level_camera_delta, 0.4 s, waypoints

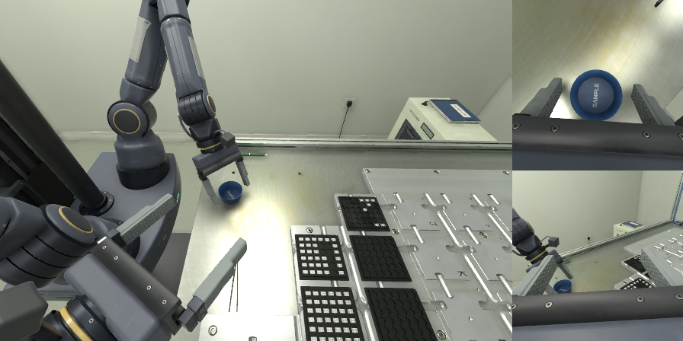R -70 253 148, 56 7 83, 83 -4 -56, 110. L -65 484 394, 32 86 -40, -78 0 -63, 90. Camera 517, 0 72 69, 100 -1 0

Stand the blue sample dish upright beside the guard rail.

R500500500500500500500 L499509500500500500500
